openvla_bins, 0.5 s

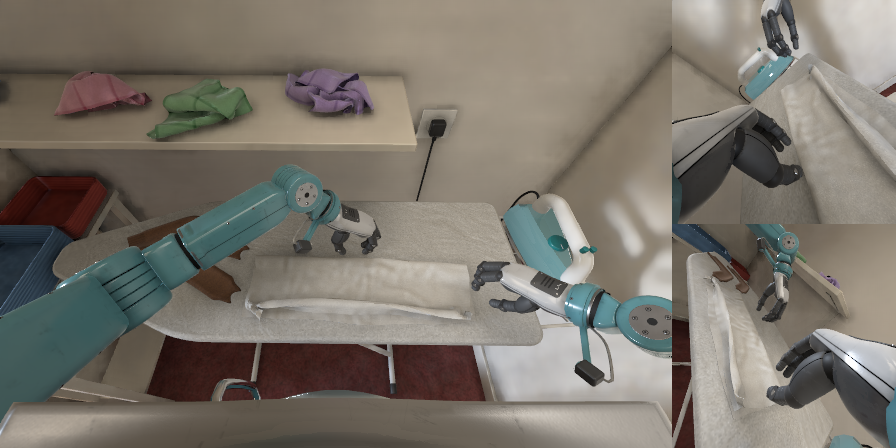R 285 131 562, -20 38 91, -62 -76 18, 26, tips 15 26 125, 21 68 125, 4 67 125. L 40 55 654, 0 58 81, -99 11 -8, 34, tips 15 -22 124, 21 -71 126, 4 -71 125. Base. Head 0 54. Camera 1516, 0 -58 -81

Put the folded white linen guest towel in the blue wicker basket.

51 142 116 116 76 77 69 128 128 128 128 128 128 128 128 128 128 128 128 128 128 128 89 128 128 128 128 128 128 128 128 128 128 128 128 128 128
